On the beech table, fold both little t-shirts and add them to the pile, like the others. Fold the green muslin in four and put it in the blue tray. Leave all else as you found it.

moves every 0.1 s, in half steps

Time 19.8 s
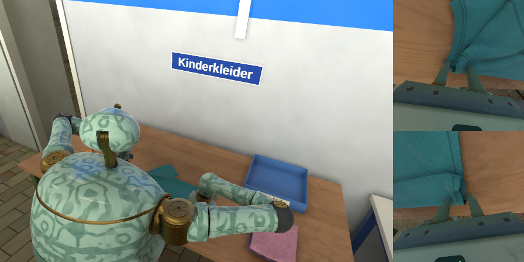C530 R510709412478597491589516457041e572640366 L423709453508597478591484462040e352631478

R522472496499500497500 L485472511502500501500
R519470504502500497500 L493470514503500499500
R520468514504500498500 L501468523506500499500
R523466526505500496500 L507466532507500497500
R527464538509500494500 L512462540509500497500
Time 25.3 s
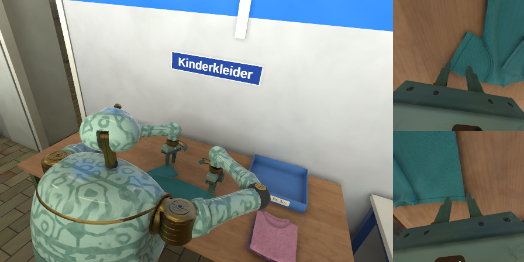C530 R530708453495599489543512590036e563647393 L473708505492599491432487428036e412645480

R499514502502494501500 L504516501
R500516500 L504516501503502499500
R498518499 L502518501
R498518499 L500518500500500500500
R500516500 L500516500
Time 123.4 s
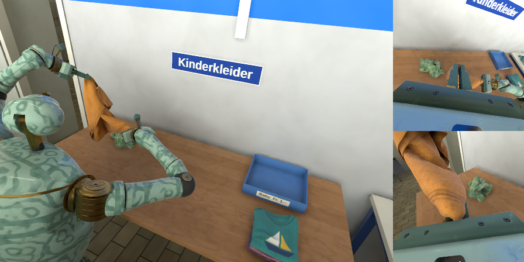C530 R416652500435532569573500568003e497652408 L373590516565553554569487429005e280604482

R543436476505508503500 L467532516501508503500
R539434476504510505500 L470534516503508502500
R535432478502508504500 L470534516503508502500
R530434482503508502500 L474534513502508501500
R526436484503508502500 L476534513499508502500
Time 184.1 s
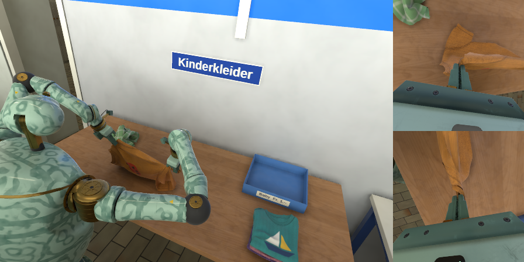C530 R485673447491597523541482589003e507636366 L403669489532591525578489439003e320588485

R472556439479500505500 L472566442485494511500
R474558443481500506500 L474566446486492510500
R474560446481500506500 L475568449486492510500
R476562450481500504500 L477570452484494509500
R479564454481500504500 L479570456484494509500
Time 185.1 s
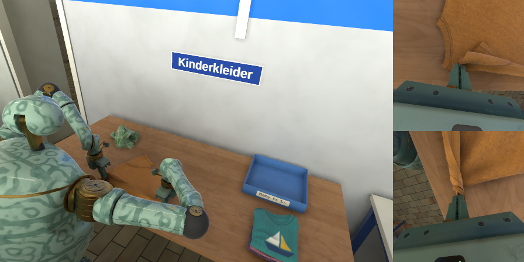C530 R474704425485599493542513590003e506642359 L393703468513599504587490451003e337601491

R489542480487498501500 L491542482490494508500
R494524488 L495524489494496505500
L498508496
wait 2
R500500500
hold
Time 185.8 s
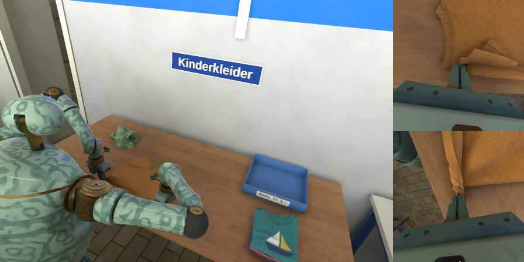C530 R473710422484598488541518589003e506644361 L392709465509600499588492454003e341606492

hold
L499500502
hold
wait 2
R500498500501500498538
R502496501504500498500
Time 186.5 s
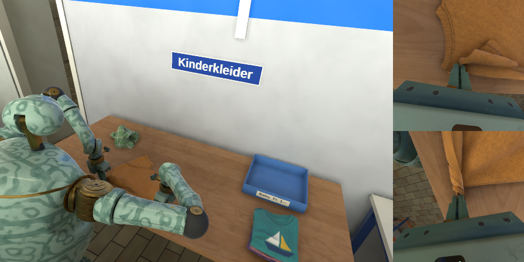C530 R473710422485598488541517590010e506644361 L392709465509600499588492454003e340606492

R502494501507500497500
R500494500507500497500
R500494500505500496500
R500492500505500496500
R505486496507500497500
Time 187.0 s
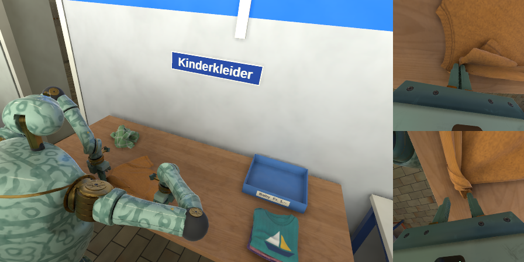C530 R473708422488599493541511590041e506643359 L392709466509600499588492454003e340606492

R512480494507500497500
R512476494
R507476497504502498500
R503476499504504498500
R503476499502506497500
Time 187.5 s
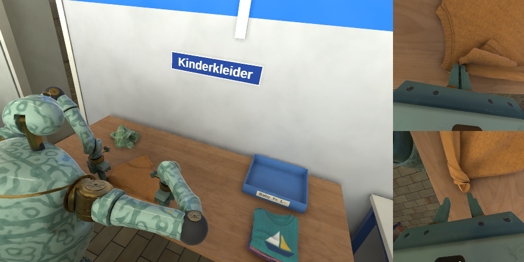C530 R475703422490599498543506590041e505641354 L392709466509600499588492454003e340606492

R503474502502508497500
R504474505502512497500
R504474508501516496500
R504474508501518496500
R506474509499520497500
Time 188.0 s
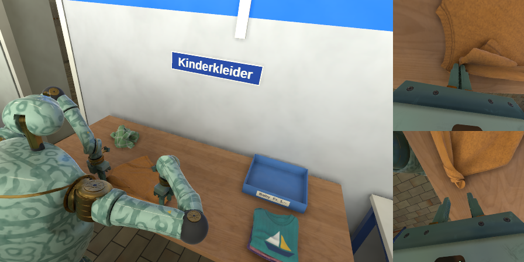C530 R477696423494600501554503584041e505640354 L392709466509600499588492454003e340606492

R506472509499522497500
R506470512501526496500
R505470513501528496500e503488517
R505470513499530497500
R507470515498532496500
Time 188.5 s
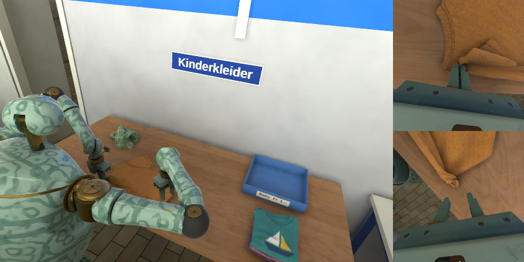C530 R478688427497600502573501568041e506637357 L392709466509600499588492454003e340606492

R507470517497534498500
R507470517497534498500
R503482509498522496500
R501494503
R500498500500500500500
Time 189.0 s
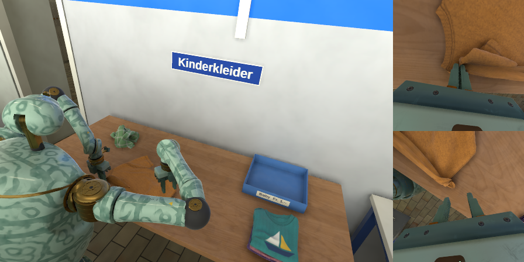C530 R480682430500600500587500550041e506636363 L392709466509600499588492454003e340606492

hold
R497500498500498500516
R487510498500484500500
R477520498500470500500
R472522498500464500500
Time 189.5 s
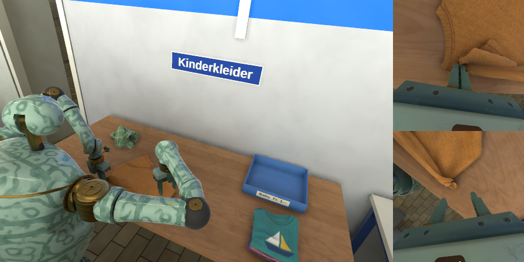C530 R477684430500600500580500560057e507637363 L392709465509600499588492454003e340606492

R472522498500466500500
R472524498500468500500
R474524499500470500500
R477524498500472500500
R480524498500476500500
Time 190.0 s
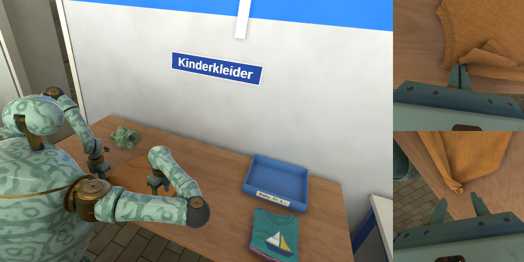C530 R471691429500600499559500581057e507639366 L392709466509600499588492454003e340606492

R481524499500478500500
R484524499500480500500
R487524498500484500500
R487524498502488501500
R490522498502490501500
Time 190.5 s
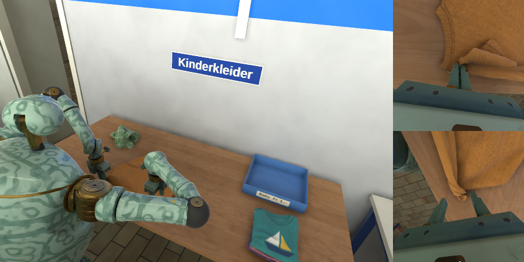C530 R466698429500600500545500589057e507643368 L392709466509600499588492454003e340606492

R494524498500494500500
R496524499
R497524501
R498524499
R499524497
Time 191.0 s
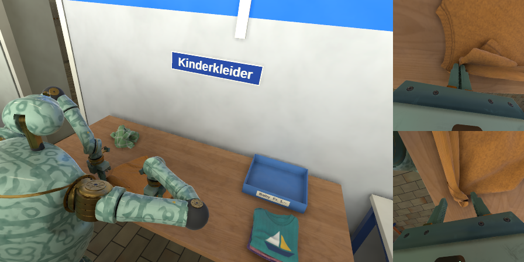C530 R465705429500600499542501591057e507646369 L392709466509600499588492454003e340606492

R498526499
R498524499
R498514499
hold
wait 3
R500500500
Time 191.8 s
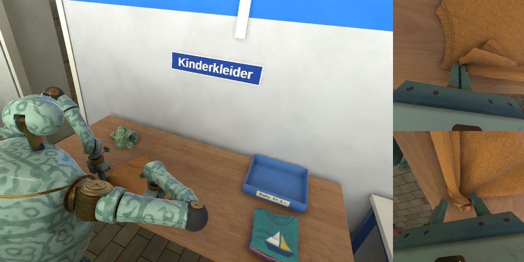C530 R465710429500600500542500591057e506648369 L392709466509600499588492454003e340606492

R502500501
hold
hold
hold
R504504498
R509506494
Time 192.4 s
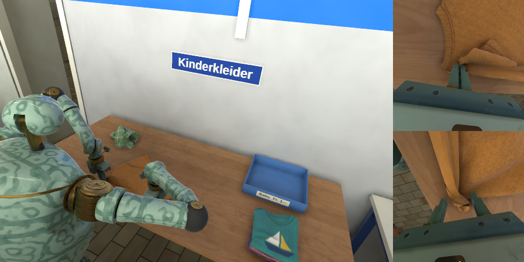C530 R466710429500600500542500591057e506648369 L392709466509600499588492454003e340606492

R508504496
hold
R498500499
hold
hold
hold
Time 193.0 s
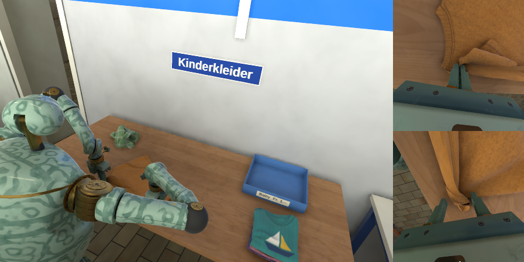C530 R467711428500600500542500591057e506648368 L392709465509600499588492454003e340606492

R500498500500498500492
R498498499
R498500499500500500492
hold
R500498500500500500492
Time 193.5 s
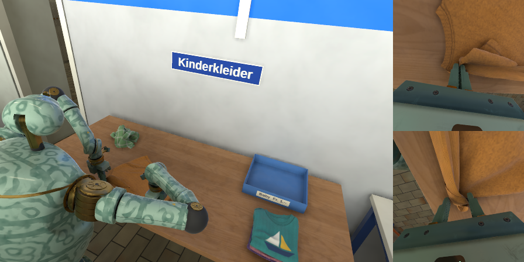C530 R467711428500600499542501591033e506648368 L392709466509600499588492454003e340606492

hold
R498498499500500500492
R498500499
R498500499500500500492
hold
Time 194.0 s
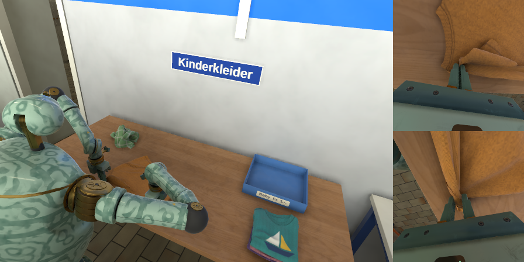C530 R466711428500600499542501591018e506648368 L392709466509600499588492454003e340606492

R500500500500500500492
hold
R500498500500500500496
hold
R499500497501500498497
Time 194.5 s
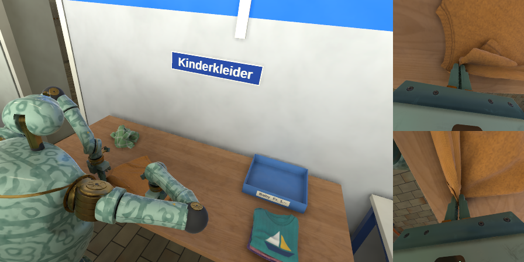C530 R467711428500600499542501591005e506648368 L392709465509600499588492454003e340606492

R499500497
hold
hold
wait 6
R503486507502500501500 L502484501501502498500
R505470511503500502500 L504468505504504498500
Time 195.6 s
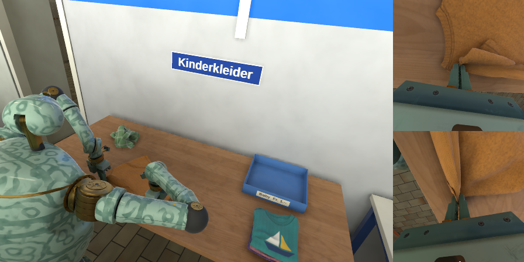C530 R467709429500600501542500591005e506647368 L392707466510600500588491453003e340605492

R507462515505500503500 L504460508505504496500
R509462518506500502500 L505458511505504496500
R513460524506500502500 L507456517506504495500
R515456527506500502500 L511454522506504495500
R518454534507500500500 L513450526507504493500
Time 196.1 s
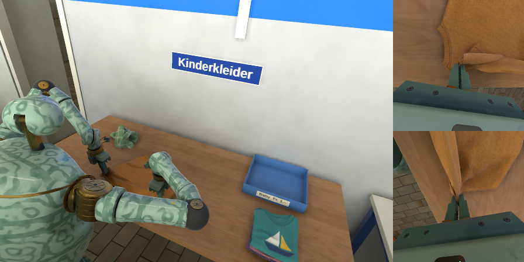C530 R470699435497600505542496591005e507644368 L394697470514599504585490449003e334598490

R519452540510500500500 L516446533510504492500
R521450546510500500500e502480518 L519444543510504492500
R525448549510500500500 L522440549510506492500
R529444557511500498500 L525436556513506492500
R530442562514500497500 L528436561513506492500
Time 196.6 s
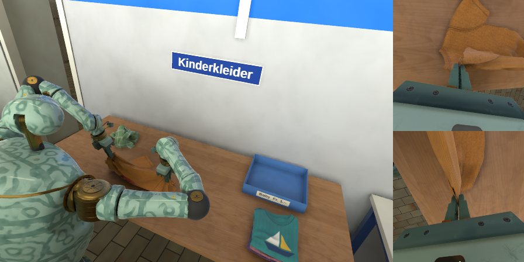C530 R476685448498599514542488590005e507639373 L399681482522597513582489444003e326593488

R533438569514500497500 L532432566514506490500
R532440566514500497500 L530434565514504490500
R520462541 L518458541509502494500
R505486513504500498500 L505484513
R500498500 L500496500501500498500
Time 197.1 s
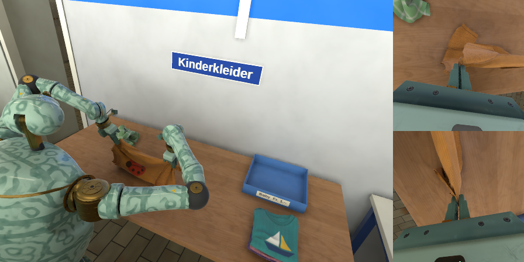C530 R482674461499597523541480589005e506637381 L405669495528594520579489440003e322592487

hold
hold
hold
hold
hold
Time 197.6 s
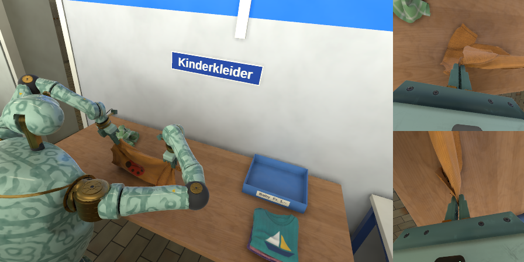C530 R482674461499597523541480589005e506637381 L405669495528594520579489440003e322592487

hold
hold
hold
hold
hold
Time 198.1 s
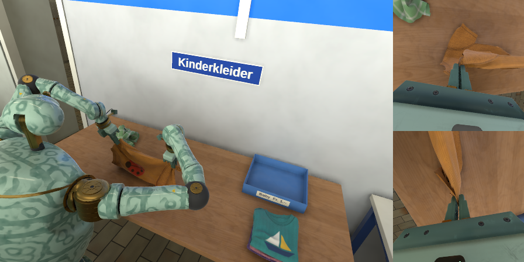C530 R482674461499597523541480589005e506637381 L405669495528594520579489440003e322592487

hold
hold
hold
hold
hold
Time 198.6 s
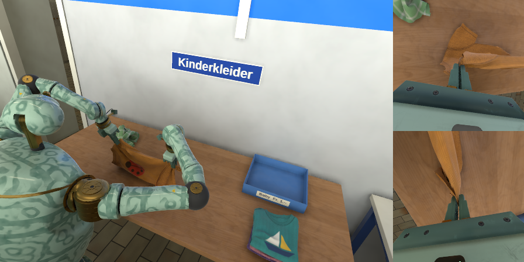C530 R482674461499597523541480589005e506637381 L405669495528594520579489440003e322592487

hold
hold
hold
R500522468497500501500 L502524470493498503500
R501546440493502503500 L502550438489496505500
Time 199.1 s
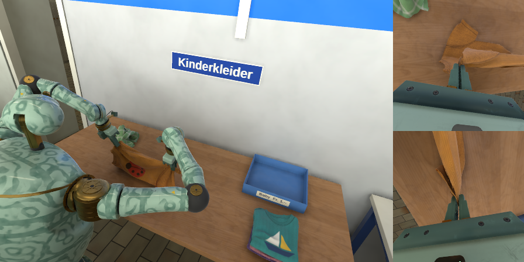C530 R482676458499598522541481589005e507637379 L405671492527594519580488441003e324592487

R504554427492502504500 L502558426488496506500
R503552432491502503500 L503552432488496506500
R503548439491504503500 L502550438487496505500
R504544442491504503500 L504548442489496505500
R504540445491506503500 L505544443492496504500e547506491
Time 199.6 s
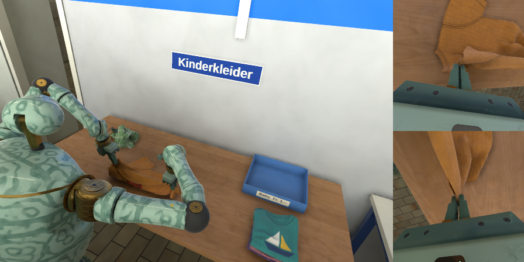C530 R484691439496599513545490589005e506640363 L407687473521597509583487446003e336594487

R505538447491506503500 L506542446492496504500e547504489
R505536450493508503500 L505540450492496504500e546510490
R506534453494510501500 L506538453493498503500
R506532456493510503500 L507534454494498501500
R505526462493510503500 L508530460496496502500
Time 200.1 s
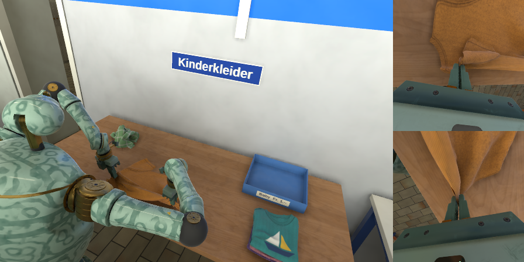C530 R485700428495600508551496586005e505640352 L409696461518598504585487449003e348597484

R504516476 L504518476
hold
R498498499498502499500
hold
hold
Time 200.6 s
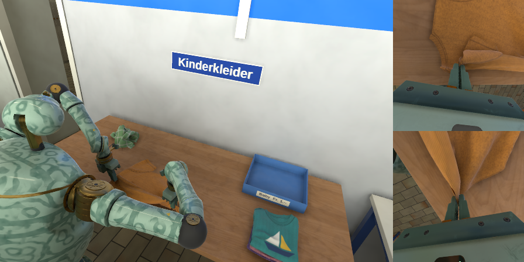C530 R486702425495600506554498584005e504640350 L409699458517598504586487450003e352598483

hold
hold
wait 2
R503498499500500500531
R504494501500502500500
R503490502500506500500
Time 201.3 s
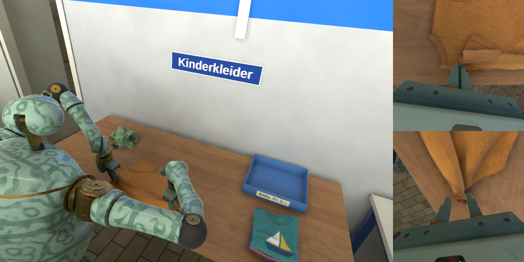C530 R486701425495600506555498583036e504640350 L409699458517598504586487450003e352598483

R504486505500508500500
R501474513499514502500
R496464519501522503500
R491458528499530502500
R489458534499536502500
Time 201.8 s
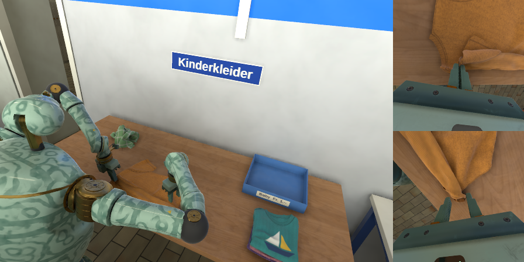C530 R485693430495600506571499571036e505640355 L409698458517598504586487450003e352598483

R487466540499536502500
R485476543499534502500
R481480545500534500500
R479482548500534500500
R475484553500534500500e503490563
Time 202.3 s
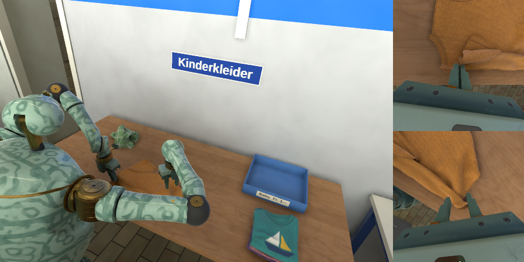C530 R481687442497600506590500544036e507640369 L409699458517598504586487450003e352598483

R470484557502536501500
R468484560503536499500
R466486564500534500500
R462488569500534500500
R460490572500536500500
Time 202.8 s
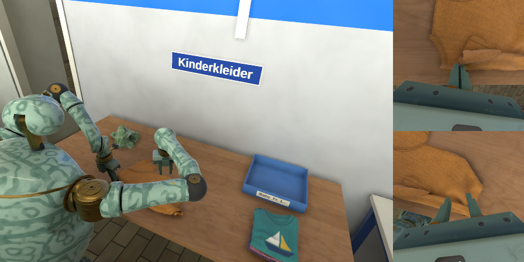C530 R471684460499600506599500512036e505636389 L409699458517598504586487450003e352598483

R456490577501536498500
R453492582503536499500
R450494587502538501500
R452496583502536501500
R469498552501522498500
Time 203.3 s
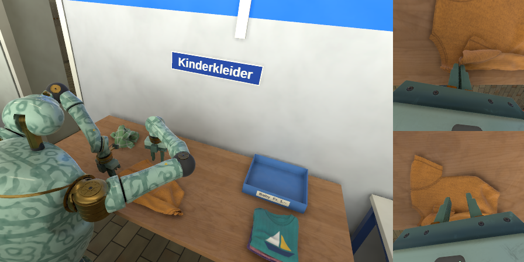C530 R459682482502600505598499479036e495632413 L409699458517598504586487450003e352598483

R489498516
hold
hold
hold
hold
hold
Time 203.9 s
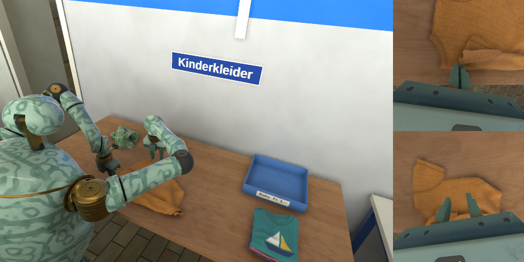C530 R459682482503600506597498478036e493631416 L409699458517598504586487450003e352598483

R474508521498516499500
R449518542494532498500
R439522550492536497500
R442522545495534497500 L500500500
R445522540495532497500
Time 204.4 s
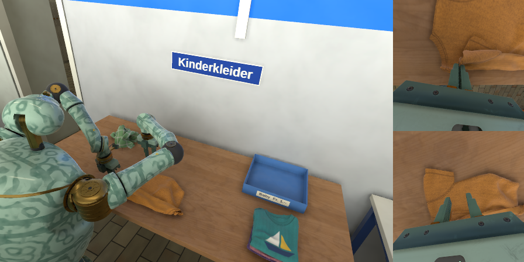C530 R447687492506600500589495455036e482630429 L409699458517598504586487450003e352598483

R448524540495530497500
R452524537497528498500
R456526535497526498500
R461526529497522498500
R465528527498518499500
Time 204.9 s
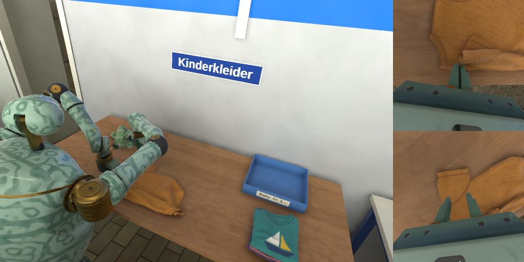C530 R436693501508599494576490436036e465632441 L410699458517598504586487450003e352598483

R469528524498514499500
R474530521498512499500
R479530517500508500500
R483530515501504498500
R485532511
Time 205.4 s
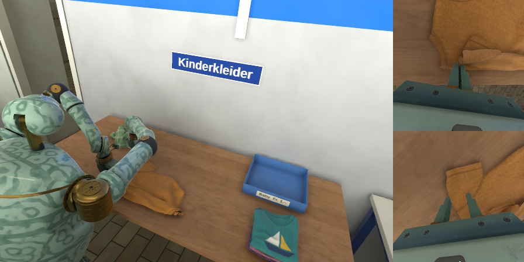C530 R428702507508599491568488428036e454638446 L410699458517598504586487450003e352598483

R487534508
R491536506
R491534506
R495532504
R497526501
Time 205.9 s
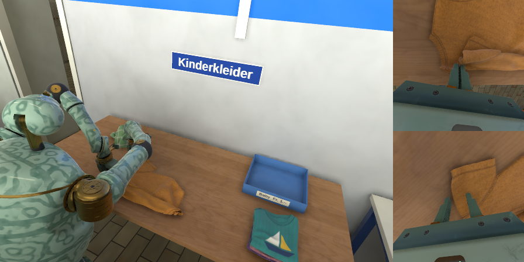C530 R426712509509599491568488428036e448644447 L409699458517598504586487450003e352598483

R498520499
R500514500
hold
hold
hold
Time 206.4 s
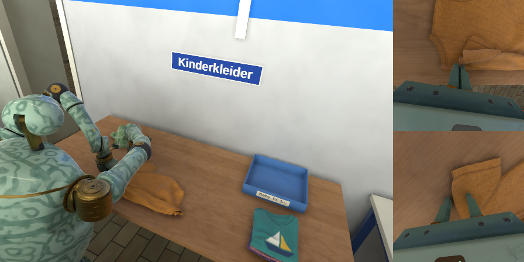C530 R426715509508599492568488428036e448646447 L409699458517598504586487450003e352598483

R502502497500500500492
R506502492
R508502488
R510502490500500500492
hold
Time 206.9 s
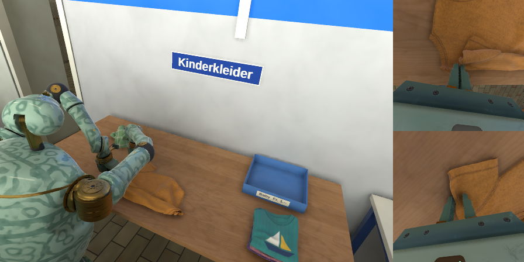C530 R427715507508599492568489428021e451646446 L409699458517598504586487450003e352598483

R503500495498500499492
hold
R501500498500500500495
hold
R500500500500500500497
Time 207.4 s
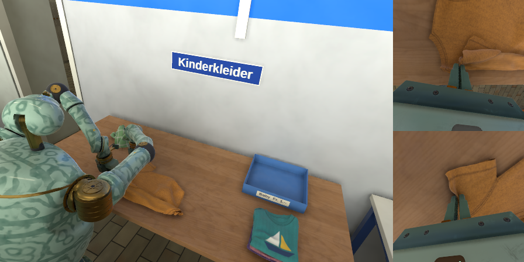C530 R427715507508599492568488428007e452646446 L409699458517598504586487450003e352598483

hold
hold
hold
R498500499500500500497
R500498500 L498498499
R506488502508498503500 L499490494497500498500
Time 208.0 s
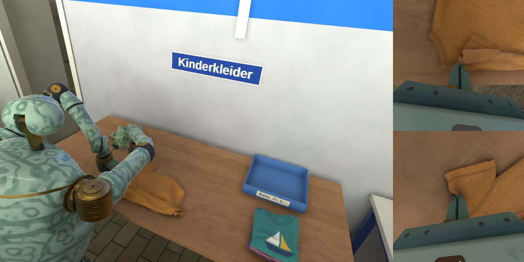C530 R427715507508599491568488428003e451645446 L409699458517598504586487450003e352598483

R512476504515496506500 L500482490496500495500
R518464503519494508500 L502474490497500493500
R520458502519492511500 L504468491496498492500
R525454503519492511500 L506464492494498491500
R529450503519492511500 L510460492495500489500
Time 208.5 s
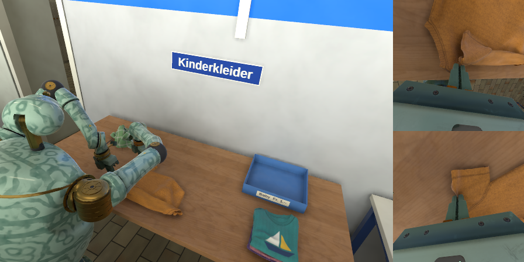C530 R432706508501600508573505431003e467641440 L410691456523597500585480451003e346595484

R538446502519492511500 L515454493496500488500
R546438500519492511500 L521446490497500483500
R556430497519490511500 L530438489498502479500
R561424496518490513500 L535430488499502477500
R567418495520488514500 L540424488500502476500
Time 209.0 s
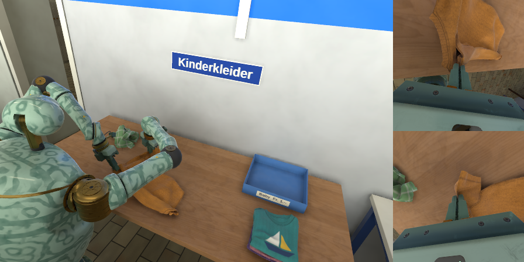C530 R446688508489596525576525440003e483636428 L417676454539592498580465451003e339590483

R567414495521488512500 L544420489498502474500
R562414494519490511500 L542420488498502474500
R557416495519490511500 L538420490500502476500
R549418495519490511500 L536422491499502477500
R545418495519490511500 L537420492498502479500
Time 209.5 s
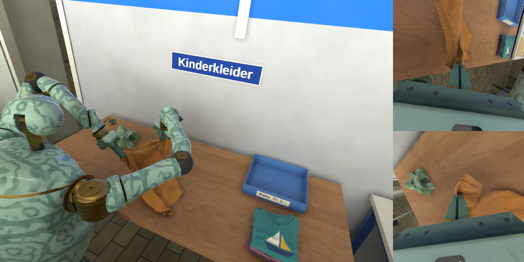C530 R462666507475588541578543455003e493633416 L428655451558581497569448450003e334586481

R542416495520488509500 L537418492498504479500
R541416494520488509500 L537418492498504479500
R538416495520490509500 L535418492498504482500
R538416495520490509500 L533418494498504482500
R534418497520490509500 L532420493498504482500
